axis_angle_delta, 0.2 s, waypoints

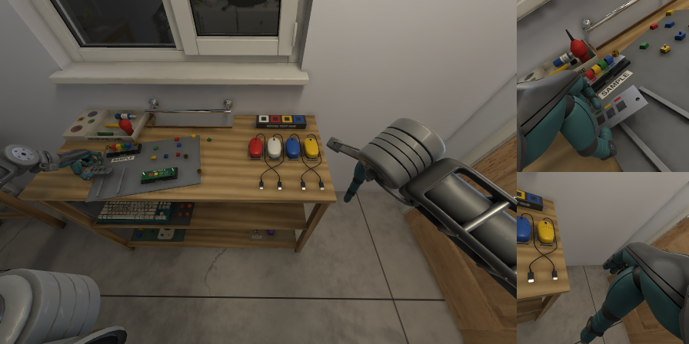R 578 39 236, 0 0 -100, 100 0 0, 96, tips 15 -12 123, 21 106 124, 4 106 125, -13 107 122. L 155 826 26, 12 -9 -99, -82 -57 -5, 21, tips 17 -21 107, 17 -71 108, 6 -44 64, -10 -42 57. Camera 216 49 624, 46 40 -80, 66 -76 0

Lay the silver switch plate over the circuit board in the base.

right position: 0.0 0.0 0.0
left position: 0.0 0.0 0.5; rotation: 0.00 0.00 -1.00 1.5; gripper: 0.6; thumb: -0.1 -0.3 -0.1; index: 0.1 0.5 -0.2; middle: 0.0 0.0 0.0; ring: 0.0 0.1 0.1
